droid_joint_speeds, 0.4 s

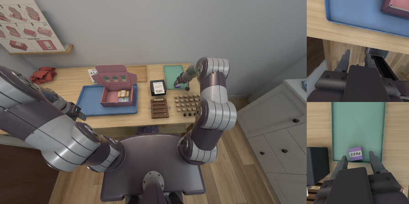R joints 12 28 37 74 28 21 -47, 579 -259 856, 40 9 -91, 19 -98 -1, 68. L joints 48 2 24 115 0 38 -48, 268 418 939, 1 1 -100, 0 -100 -1, 47. Torso joints 643. Base. Camera 10 -4 1504, 52 -3 -85, -6 -100 0

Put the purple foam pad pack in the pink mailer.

[-0.06, 0.23, 0.05, -0.17, 0.10, -0.11, -0.06, 0.31, 0.00, 0.00, 0.00, 0.00, 0.00, 0.00, 0.00, 0.50, 0.000, 0.000, 0.000, 0.000]
